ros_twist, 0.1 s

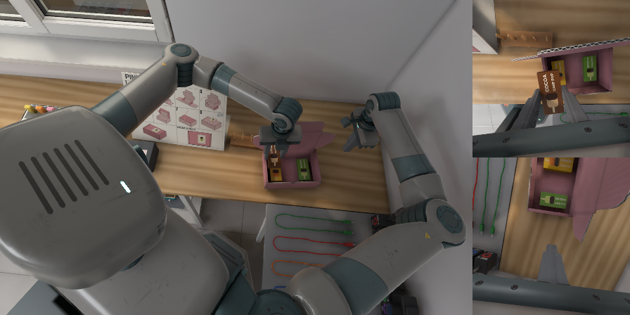R 710 -242 186, -1 0 -100, 81 59 0, 0. L 533 -33 185, -1 1 -100, 59 -80 -1, 45. Base. Camera 107 -161 1056, 35 24 -90, 57 -82 0

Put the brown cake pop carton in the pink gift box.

right_twist: {linear: {x: 0.000, y: 0.000, z: 0.000}, angular: {x: 0.00, y: 0.00, z: 0.00}}
right_gripper: {position: 0.002}
left_twist: {linear: {x: 0.122, y: -0.139, z: -0.152}, angular: {x: 0.00, y: 0.00, z: 0.00}}
left_gripper: {position: 0.043}
cmd_vel: {linear: {x: 0.000, y: 0.000}, angular: {z: 0.00}}
